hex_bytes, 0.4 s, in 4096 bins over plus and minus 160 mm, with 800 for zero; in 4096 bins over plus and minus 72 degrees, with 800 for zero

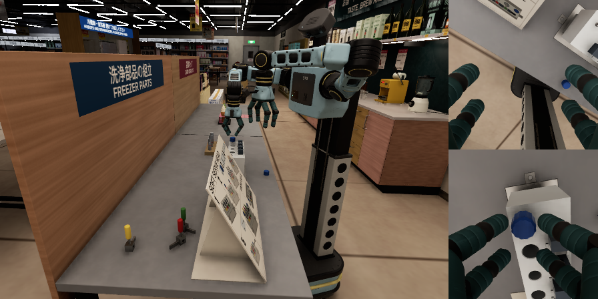R 49 360 1248, 0 100 0, 98 0 -20, 24, tips 18 -20 131, 19 20 131, -19 20 131, -19 -20 131. L 146 228 948, 0 100 -1, -49 1 87, 73, tips 19 44 131, 19 -46 131, -19 -46 131, -19 46 131. Base. Camera 1375, 1 34 94, 100 -2 0

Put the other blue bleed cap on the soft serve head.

8078007D68087FF31FC8F8008008008008008008008008008008008004DEA5BC387FC801638A8D8007317FF8008B87FF8008B87FF8007467FF800800800
